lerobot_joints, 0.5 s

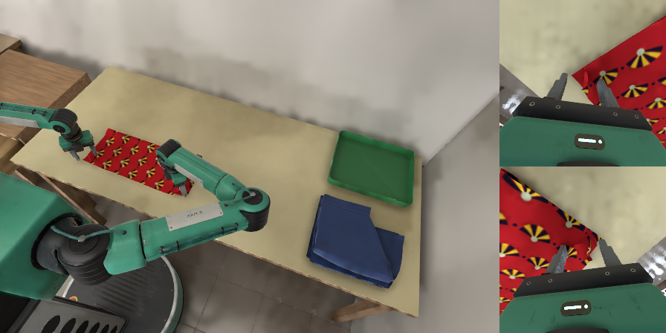R joints 78 50 -96 121 -103 85 -63, 453 -214 27, -6 -5 -100, -70 -71 8, 64. L joints 76 54 -95 125 76 -85 -64, 438 231 28, -5 4 -100, 70 -71 -6, 60. Torso joints 599. Base. Camera 27 -628 1006, 52 16 -84, 34 -94 4
{"right_j1.pos": 77.7, "right_j2.pos": 50.4, "right_j3.pos": -96.1, "right_j4.pos": 121.4, "right_j5.pos": -103.0, "right_j6.pos": 84.7, "right_j7.pos": -63.3, "right_grip.pos": 58, "left_j1.pos": 75.7, "left_j2.pos": 54.3, "left_j3.pos": -94.5, "left_j4.pos": 124.5, "left_j5.pos": 75.5, "left_j6.pos": -84.8, "left_j7.pos": -63.8, "left_grip.pos": 54, "t1.pos": 599.4, "forward.pos": 0.0, "left.pos": 0.0, "turn_left.pos": 0.0}

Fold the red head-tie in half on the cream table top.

{"right_j1.pos": 77.6, "right_j2.pos": 52.9, "right_j3.pos": -97.1, "right_j4.pos": 123.4, "right_j5.pos": -101.9, "right_j6.pos": 87.4, "right_j7.pos": -63.8, "right_grip.pos": 58, "left_j1.pos": 76.0, "left_j2.pos": 54.0, "left_j3.pos": -95.3, "left_j4.pos": 124.7, "left_j5.pos": 77.1, "left_j6.pos": -88.3, "left_j7.pos": -63.1, "left_grip.pos": 54, "t1.pos": 599.4, "forward.pos": -0.2, "left.pos": 0.0, "turn_left.pos": 0.0}
